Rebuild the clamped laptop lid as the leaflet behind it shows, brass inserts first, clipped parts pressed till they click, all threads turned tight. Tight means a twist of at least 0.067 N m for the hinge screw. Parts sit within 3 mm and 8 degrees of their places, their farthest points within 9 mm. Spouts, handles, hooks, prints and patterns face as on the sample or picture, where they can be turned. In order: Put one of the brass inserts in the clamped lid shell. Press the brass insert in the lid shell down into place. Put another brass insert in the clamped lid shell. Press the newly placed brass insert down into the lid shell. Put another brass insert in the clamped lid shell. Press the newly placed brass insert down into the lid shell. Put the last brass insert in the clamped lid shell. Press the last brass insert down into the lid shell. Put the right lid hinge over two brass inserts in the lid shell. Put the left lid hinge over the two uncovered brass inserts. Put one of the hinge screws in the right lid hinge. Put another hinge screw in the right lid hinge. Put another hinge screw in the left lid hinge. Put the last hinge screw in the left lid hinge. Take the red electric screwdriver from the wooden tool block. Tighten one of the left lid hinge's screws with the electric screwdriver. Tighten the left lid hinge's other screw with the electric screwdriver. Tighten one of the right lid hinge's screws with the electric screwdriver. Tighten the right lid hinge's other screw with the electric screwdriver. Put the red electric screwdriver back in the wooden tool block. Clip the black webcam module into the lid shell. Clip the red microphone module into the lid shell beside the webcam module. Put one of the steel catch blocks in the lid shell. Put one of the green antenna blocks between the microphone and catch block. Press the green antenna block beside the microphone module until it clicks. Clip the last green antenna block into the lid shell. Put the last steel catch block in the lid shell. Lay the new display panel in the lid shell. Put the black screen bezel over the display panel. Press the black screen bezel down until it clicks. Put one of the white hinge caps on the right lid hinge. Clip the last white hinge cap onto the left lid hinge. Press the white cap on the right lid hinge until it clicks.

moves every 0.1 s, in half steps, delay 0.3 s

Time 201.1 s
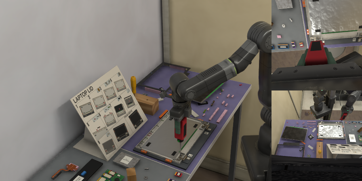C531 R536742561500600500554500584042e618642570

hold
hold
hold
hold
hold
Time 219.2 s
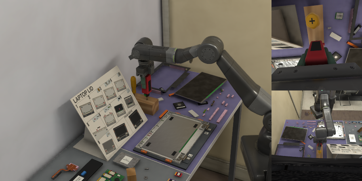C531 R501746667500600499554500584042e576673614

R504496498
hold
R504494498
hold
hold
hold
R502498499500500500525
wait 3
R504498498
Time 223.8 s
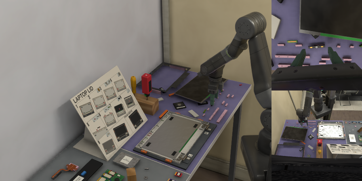C531 R595779669500600500545500590067e618648616

R500518500
R502514499
hold
hold
R499498498500500500495
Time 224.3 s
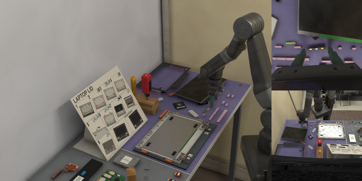C531 R594783669500600500545500590067e616650618

hold
R502500499
hold
R502498499500500500495
hold
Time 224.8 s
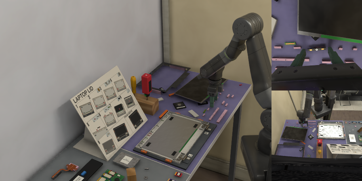C531 R594783669500600500545500590062e616650618

R502498499502500499495
hold
hold
hold
R501500497501500502495
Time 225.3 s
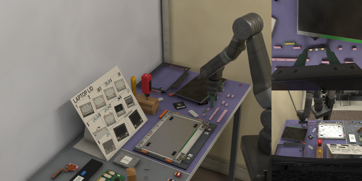C531 R594783669501600500545500589055e616650618

R501498497
R502486499
R500472500
R496460495
R486456487
R465468474
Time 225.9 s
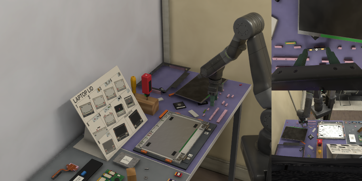C531 R594779669500600500545500589055e618649616

R442486462497502499500
R417496449497504499500
R400500439500504500500
R394500430501504502500
R391498429499504503500
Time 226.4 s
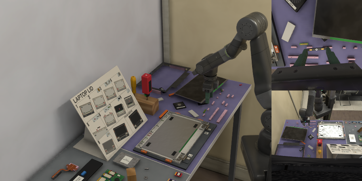C531 R582773662501600500546500589055e616647609

R389498430499504503500
R389500430498504501500
R391500429498504501500
R389500430501506502500
R389500430
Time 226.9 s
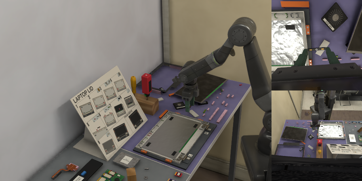C531 R552773643501600500549500587055e603650601

R390498432499504503500
R396498436498504501500
R408500442498504501500
R430508454
R452514468
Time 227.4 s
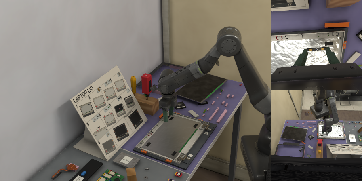C531 R519773623501600500553499585055e588657593

R476522484501502502500
R491526495
R500518500
hold
hold
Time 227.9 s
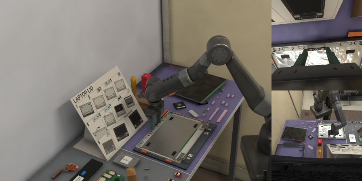C531 R510779617500600500555500584055e579663590

hold
hold
hold
R501500502
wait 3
R502504499500500500490
R502508499
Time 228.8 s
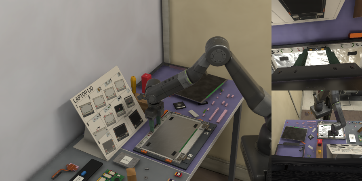C531 R510779617500600500555500584055e579664590

R502514499500502500500
R503518501
R503518501
R503522501
R503524501
hold
